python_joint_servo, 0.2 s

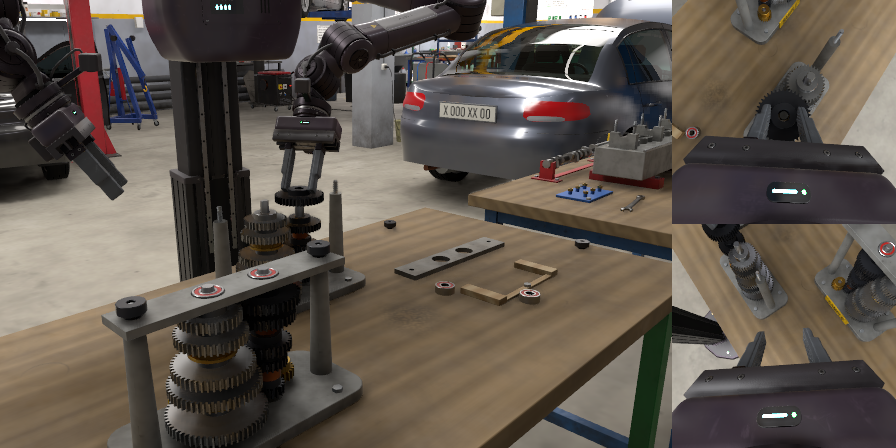R joints 73 92 -91 111 -52 22 -142, 405 -330 245, 18 54 -82, 95 -31 0, 53. L joints 69 38 -103 125 -40 -44 -75, 371 -18 197, 38 -41 -83, -74 -67 0, 37. Torso joints 858. Base. Camera 1292 -512 439, -82 50 -29, 53 85 -1
right.servo_j([1.276, 1.611, -1.594, 1.930, -0.899, 0.385, -2.470])
right.gripper.move(0.053)
left.servo_j([1.206, 0.669, -1.791, 2.176, -0.696, -0.762, -1.315])
left.gripper.move(0.037)
torso.move(0.858)
base.move(0.000, 0.000, 0.000)

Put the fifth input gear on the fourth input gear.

right.servo_j([1.276, 1.611, -1.595, 1.930, -0.898, 0.385, -2.471])
left.servo_j([1.183, 0.671, -1.819, 2.152, -0.627, -0.769, -1.378])
left.gripper.move(0.000)
